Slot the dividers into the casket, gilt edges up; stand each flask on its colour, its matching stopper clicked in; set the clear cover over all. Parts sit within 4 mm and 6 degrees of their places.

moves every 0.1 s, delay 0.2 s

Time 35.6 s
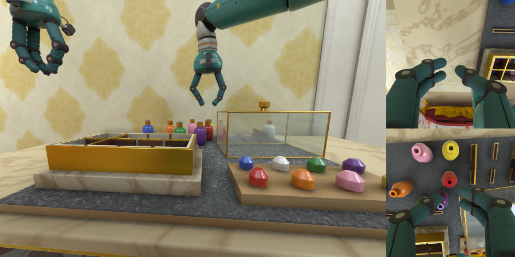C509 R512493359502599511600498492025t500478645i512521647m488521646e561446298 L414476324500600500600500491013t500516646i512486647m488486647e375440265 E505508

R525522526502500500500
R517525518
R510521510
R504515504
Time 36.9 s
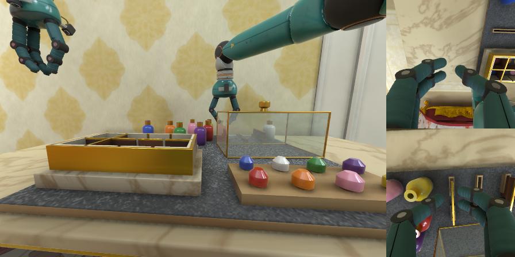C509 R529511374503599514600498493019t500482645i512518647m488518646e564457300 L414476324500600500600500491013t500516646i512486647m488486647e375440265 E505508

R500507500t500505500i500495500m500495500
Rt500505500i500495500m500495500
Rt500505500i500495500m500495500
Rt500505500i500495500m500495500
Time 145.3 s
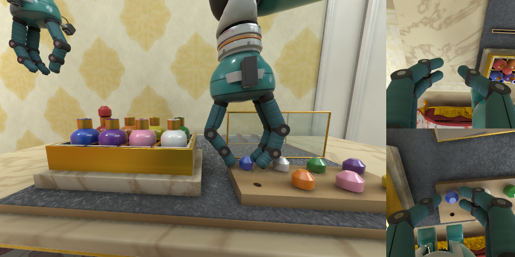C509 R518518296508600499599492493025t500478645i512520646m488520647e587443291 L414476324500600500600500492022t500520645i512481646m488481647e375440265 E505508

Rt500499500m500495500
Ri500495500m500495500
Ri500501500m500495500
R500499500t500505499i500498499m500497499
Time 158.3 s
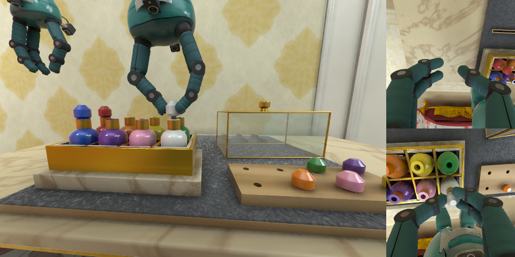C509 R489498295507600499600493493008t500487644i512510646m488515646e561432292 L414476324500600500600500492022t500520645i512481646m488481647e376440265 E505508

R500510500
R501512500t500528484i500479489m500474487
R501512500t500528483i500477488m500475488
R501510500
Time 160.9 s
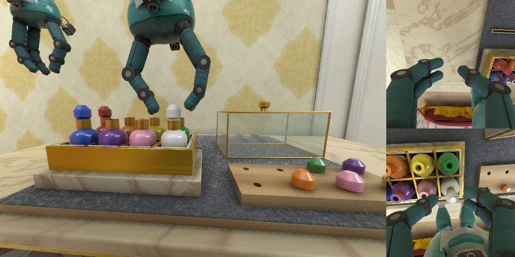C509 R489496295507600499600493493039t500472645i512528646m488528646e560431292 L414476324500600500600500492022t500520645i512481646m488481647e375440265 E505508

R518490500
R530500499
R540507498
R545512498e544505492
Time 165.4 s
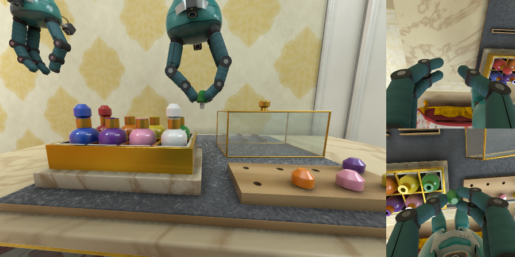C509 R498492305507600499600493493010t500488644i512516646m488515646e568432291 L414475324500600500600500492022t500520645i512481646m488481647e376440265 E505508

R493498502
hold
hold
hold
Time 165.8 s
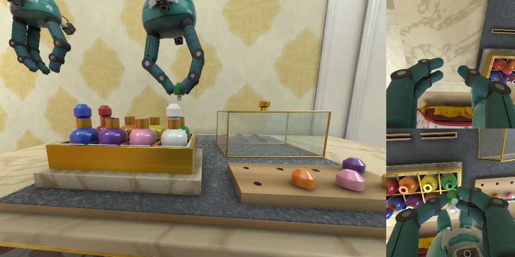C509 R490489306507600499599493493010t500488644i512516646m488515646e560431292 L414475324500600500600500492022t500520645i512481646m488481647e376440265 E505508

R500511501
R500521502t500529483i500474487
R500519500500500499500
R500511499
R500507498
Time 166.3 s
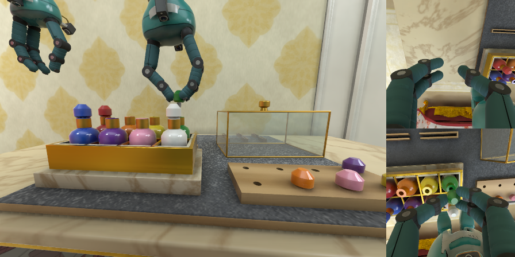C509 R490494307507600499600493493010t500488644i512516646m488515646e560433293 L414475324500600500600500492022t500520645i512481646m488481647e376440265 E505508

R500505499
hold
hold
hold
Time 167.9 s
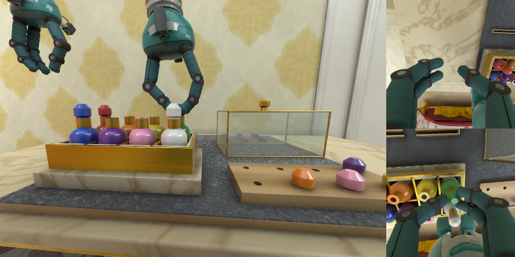C509 R490498306508600499599492493010t500488644i512516646m488514646e560436294 L414475324500600500600500492022t500520645i512481646m488481647e376440265 E505508

R500499501
hold
hold
hold
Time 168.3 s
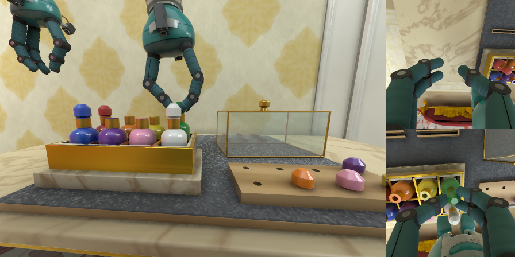C509 R490497307508600499599492493010t500488644i512516646m488514646e560435294 L414475324500600500600500492022t500520645i512481646m488481647e376440265 E505508

R500503499t500516492i500487495m500487495
R500506499t500499500i500499500m500499500
Rt500499500i500501500m500501500
Rt500498500i500503500m500503500
Rt500498500i500504500m500504500
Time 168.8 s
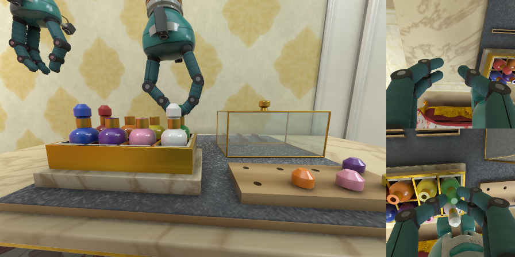C509 R490499306508600499599492493013t500486644i512517646m488515646e560436294 L414475324500600500600500492022t500520645i512481646m488481647e376440265 E505508

R501500500t500490500i500508500m500508500
Rt500485500i500511500m500512500
R500498500t500489500i500507500m500508500
R500494500t500494500i500502500
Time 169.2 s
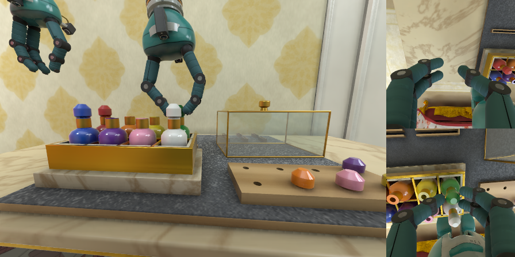C509 R490499306508600500599492493021t500483645i512522646m488520646e560436294 L414475324500600500600500492022t500520645i512481646m488481647e376440265 E505508

R500489499t500499501e500491496
R502482498500501500500
R506478497500503500500
R514482493500505500500
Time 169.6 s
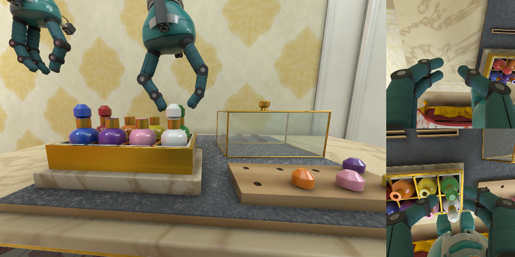C509 R490495306508600500599492493039t500471645i512528646m488527646e560434293 L414475324500600500600500492022t500520645i512481646m488481647e376440265 E505508

R522491487500508500500
R530501483500511500500
R537510479500514500500
R540518477500515500500
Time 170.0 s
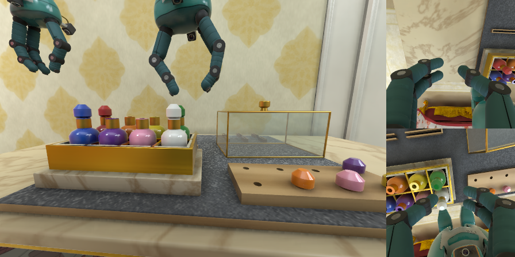C509 R498489302508600499598492483038t500472646i512527646m488527646e566430291 L414475324500600500600500492022t500520645i512481646m488481647e376440265 E505508

R539523478500514500500e539503489
R538526478499514500500e537505488
R536526479499514500500
R533525481500513500500
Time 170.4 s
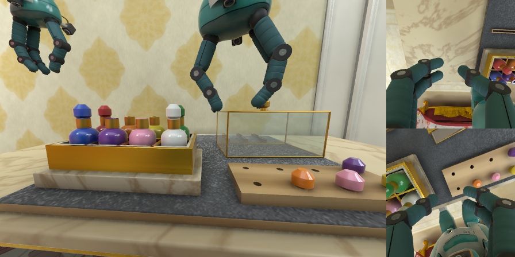C509 R515497293507600498592493462038t500472646i512527646m488527646e584430287 L414475324500600500600500492022t500520645i512481646m488481647e375440265 E505508

R528523483500511500500
R519516488500507500500
R511510493499504499500
R505505497499502499500
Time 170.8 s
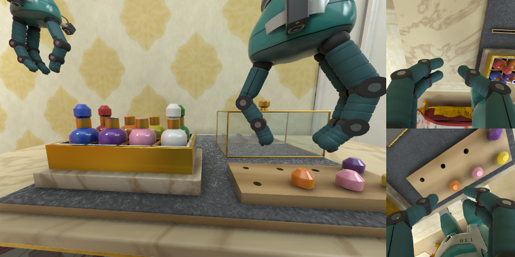C509 R528508285506600496584493446038t500472646i512527646m488527646e598434281 L414475324500600500600500492022t500520645i512481646m488481647e375440265 E505508

hold
hold
R499508503t500504500i500497501m500496501
R499516504t500505500i500496501
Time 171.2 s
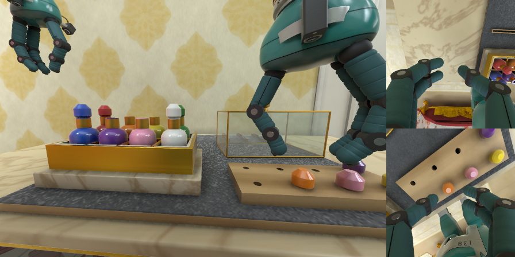C509 R531510284506600496582492444038t500472646i512527646m488527646e601436280 L414475324500600500600500492022t500520645i512481646m488481647e376440265 E505508

R499518503t500505500i500496500m500495500e497506506
R500515501t500505500i500495500m500494500
R500510499t500505500i500494500m500494500
R500506499t500505500m500494500
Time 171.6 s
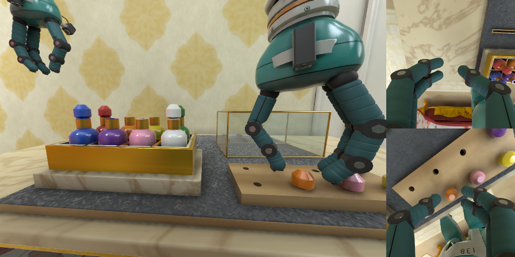C509 R530516285506600495582492444030t500477646i512524647m488523647e600438282 L414475324500600500600500492022t500520645i512481646m488481647e376441265 E505508

Rt500505500i500495500m500494500
Rt500505500i500494500m500494500
Rt500505500i500494500m500494500
Rt500501500i500494500m500499500
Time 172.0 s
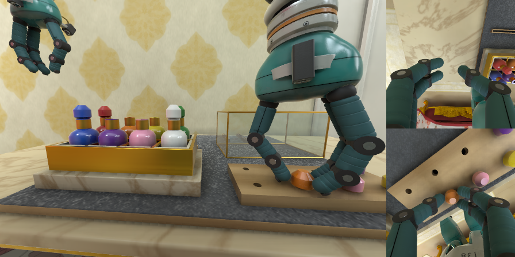C509 R530519285506600495582492444017t500483646i512518647m488516647e599440283 L414476324500600500600500492022t500520645i512481646m488481647e375440265 E505508

Rt500512495i500491496m500490496
Rt500525487i500482491m500480491
R500495500t500527485i500480490m500479490
R499487501t500523488i500483492m500483492
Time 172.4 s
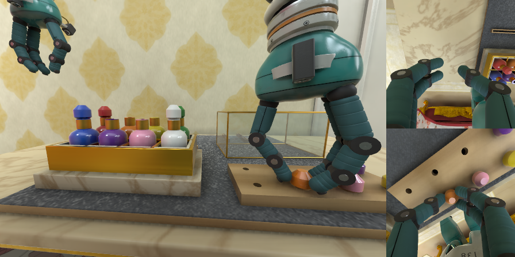C509 R530519285506600496582492444012t500484646i512514647m488513647e599440283 L414476324500600500600500492022t500520645i512481646m488481647e375440265 E505508

R496475502t500524488i500482492m500482492
R491467504i500481492m500481492
R480463508t500524487m500481491
R470463512e472480505
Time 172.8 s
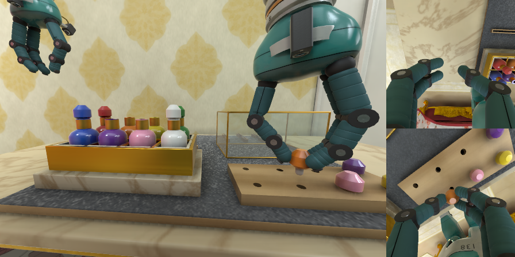C509 R529510285506600496582492444011t500486645i512514646m488513646e599437282 L414476324500600500600500492022t500520645i512481646m488481647e375440265 E505508

R462468515t500526486i500480491m500480491e464481508
R457475517501500500500i500479491
R454479518t500527485i500479490m500479490
R452483519t500528484i500477489m500477489
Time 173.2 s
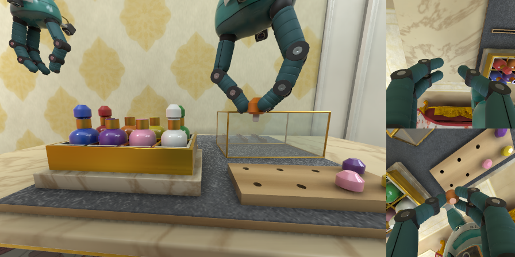C509 R515495291506600495582492444010t500486645i512514646m488513646e588429284 L414475324500600500600500492022t500520645i512481646m488481647e376440265 E505508

R452487519t500530482i500476488m500476488
R451490519t500531481i500474487m500475487
R450493520e448501503
R451496519e448503500
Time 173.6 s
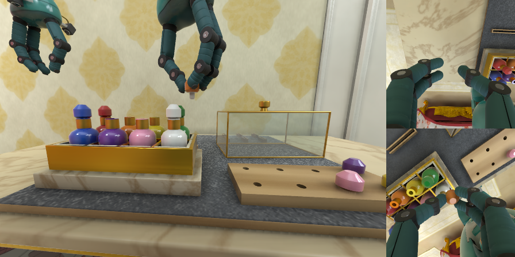C509 R494488299506600495582492444010t500486645i512514646m488513646e567427289 L414475324500600500600500492022t500520645i512481646m488481647e376440265 E505508

R454499518
R459502516
R472505512
R485507507
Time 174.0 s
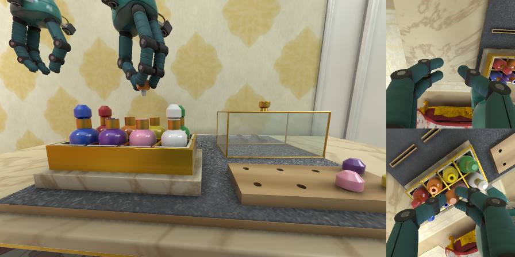C509 R473487306507600495582492444010t500486644i512514646m488513646e544429289 L414475324500600500600500492022t500520645i512481646m488481647e376440265 E505508

R494505503
hold
hold
hold
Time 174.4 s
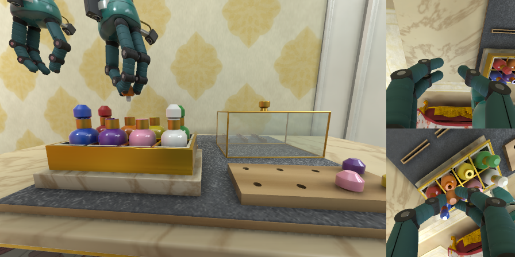C509 R466489309506600496582492444010t500486644i512514646m488513646e535433289 L414475324500600500600500492022t500520645i512481646m488481647e375440265 E505508

R501511501
R501521501
R500519499
R499511497
R499507498
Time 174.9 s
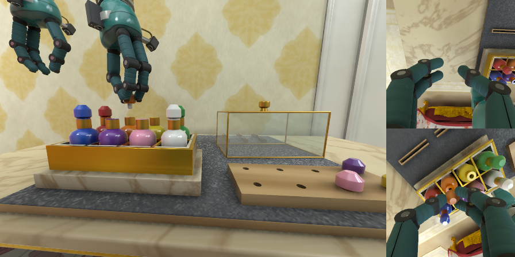C509 R467494309506600496582493444010t500486644i512514646m488513646e535435290 L414475324500600500600500492022t500520645i512481646m488481647e376440265 E505508

R500505500
hold
hold
hold
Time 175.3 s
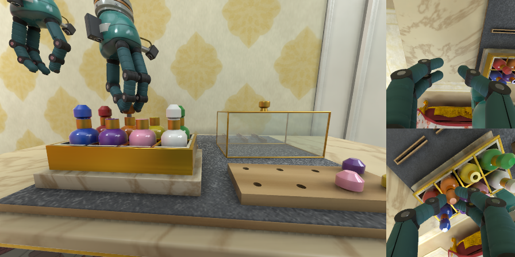C509 R466498308506600496582493444010t500486644i512514646m488513646e536436291 L414475324500600500600500492022t500520645i512481646m488481647e376440265 E505508

R500505500
R500510500
R500511500
R500512500
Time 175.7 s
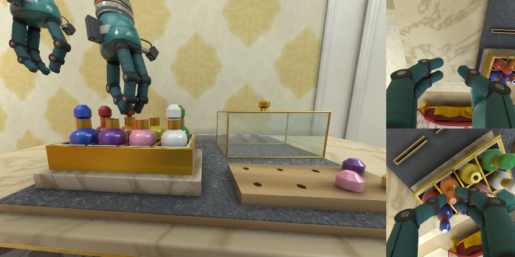C509 R466499308506600496582493444010t500486644i512514646m488513646e536437291 L414475324500600500600500492022t500520645i512481646m488481647e376440265 E505508

R500513500
R500511500
R500506500
R500500499
R500497499
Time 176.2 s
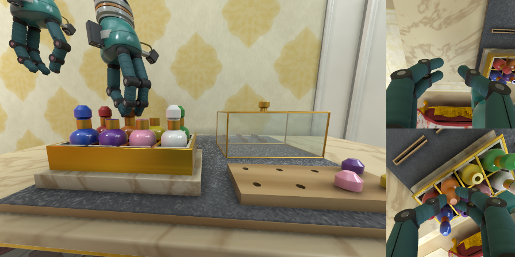C509 R466499309506600496582493444009t500487644i512515646m488513646e536437291 L414475324500600500600500492022t500520645i512481646m488481647e375441265 E505508

R500495500
R500494500
R500497500
hold
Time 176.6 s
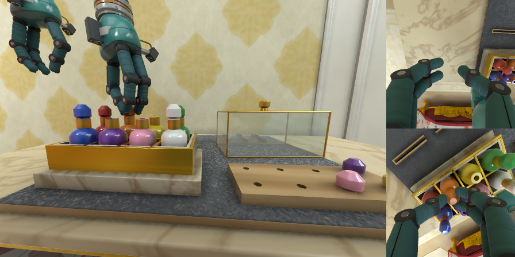C509 R466498308506600496582492444010t500487644i512515646m488513646e536436291 L414475324500600500600500492022t500520645i512481646m488481647e376440265 E505508

hold
R501503500t500516493i500486495m500486495
R501505500t500501500i500499500m500499500
R501504500t500499500i500501500m500501500
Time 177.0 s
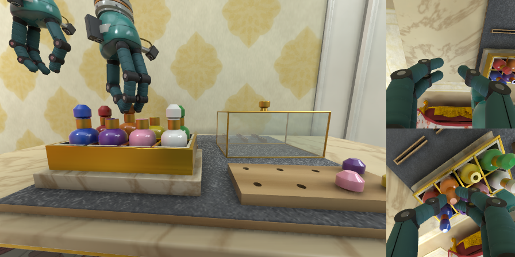C509 R466498308506600496582493444010t500487644i512515646m488513646e536436291 L414475324500600500600500492022t500520645i512481646m488481647e376440265 E505508

Rt500498500i500503500m500502500
R501500500t500497499i500503499m500504499
Rt500492500i500508500m500510500
Rt500486500i500511500m500515500
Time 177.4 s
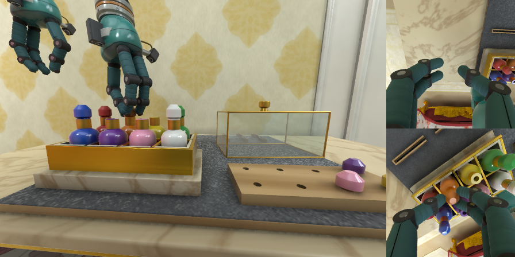C509 R467499308506600496582493444015t500484645i512518647m488515647e536437291 L414475324500600500600500492022t500520645i512481646m488481647e376440265 E505508

R500498500t500490501i500508500m500510500
R499494500m500505500
R499488500i500501500
R500482500
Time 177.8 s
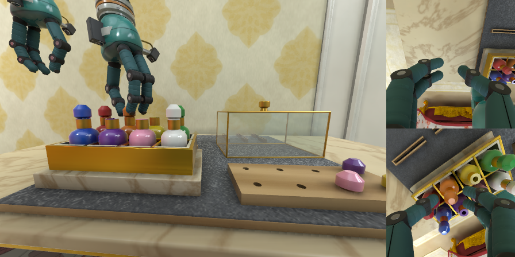C509 R467498308506600496582493444038t500472645i512527646m488527646e536437291 L414475324500600500600500492022t500520645i512481646m488481647e376440265 E505508

R503478499
R512481496500499500500
R522488492500497500500e523486499
R534494488500496500500
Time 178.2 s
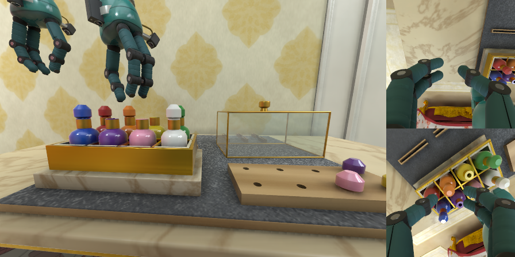C509 R468490308506600496583493444039t500471645i512527646m488528646e536433290 L414475324500600500600500492022t500520645i512481646m488481647e376440265 E505508

R543499486500496500500
R548503484499496499500
R549506483499495499500
R548508483499495500500
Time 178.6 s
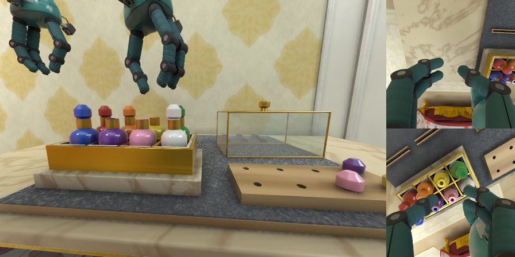C509 R484488303506600497586493449039t500471645i512527646m488528646e552428290 L414475324500600500600500492022t500520645i512481646m488481647e375440265 E505508

R548510483499495500500e549500492
R548511483499495499500
R547512483499496499500
R547514484499496500500
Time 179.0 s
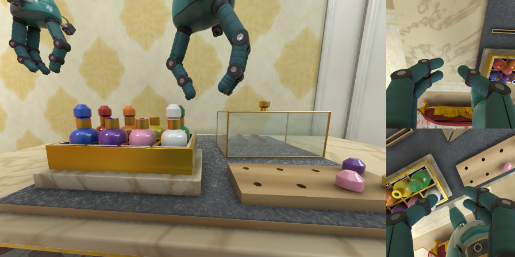C509 R505492296506600498589493456039t500471645i512527646m488528646e574428288 L414475324500600500600500492022t500520645i512481646m488481647e375440265 E505508

R546515484499495500500
R545517484499495500500e543510480
R544519484499496499500e542509477
R540521485499496499500
